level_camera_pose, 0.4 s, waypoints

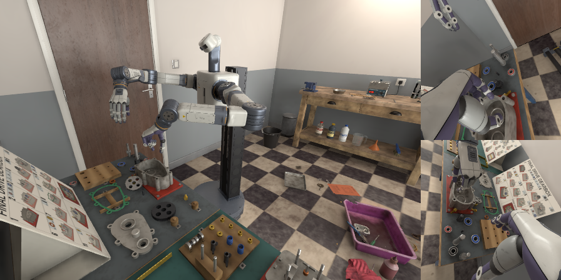R -419 306 948, 0 100 0, 16 0 -99, 96, tips 15 -12 123, 21 106 124, 4 106 125, -13 107 122, -28 104 102. L -238 407 794, 1 100 0, 91 0 -41, 18, tips 16 -22 124, 16 -67 124, 6 -43 73, -10 -40 65, -21 -39 59. Base. Camera 1379, 0 41 91, 100 -1 0
R395577487500600500516500401096t500500500i500500500m500500500r500500500l500500500 L440602448501600500591500459018t500500500i500500500m500500500r500500500l500500500 B500500500

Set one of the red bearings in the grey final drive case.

L419619474500600500584500446023t500502501i499494501r500500501l500500501
